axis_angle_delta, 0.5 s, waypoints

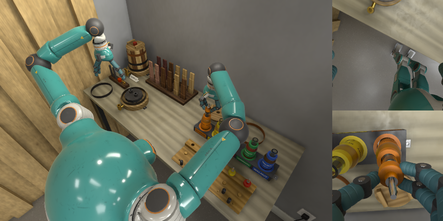R 577 -26 1011, 1 3 -100, 1 100 3, 20, tips 0 -17 144, 12 22 146, -12 19 146. L 306 398 1173, 0 0 -100, 42 -91 0, 126, tips 0 75 145, 12 -74 147, -12 -74 147. Base. Camera -46 -370 1726, 47 51 -72, 70 -72 -5

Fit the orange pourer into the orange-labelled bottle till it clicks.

right position: 0.0 0.1 -2.3; gripper: 0.5; thumb: 0.0 3.1 -1.8; index: 0.0 -2.8 -1.1; middle: 0.0 -2.7 -1.2
left position: 0.0 0.0 0.0
base: 0.0 0.0 0.0
